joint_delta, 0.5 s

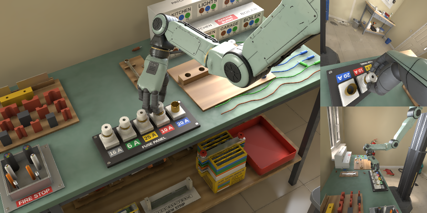R joints -9 24 64 34 -104 -113, 523 177 90, 0 1 -100, -58 82 1, 35, tips 19 29 148, 30 83 150, 8 83 150, -14 48 80. Torso joints 832. Base. Camera -283 536 975, 64 -29 -71, -47 -88 -6

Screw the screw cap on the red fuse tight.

R500497507498503512490t500504500i500494500m500494500r500500500 B500500500
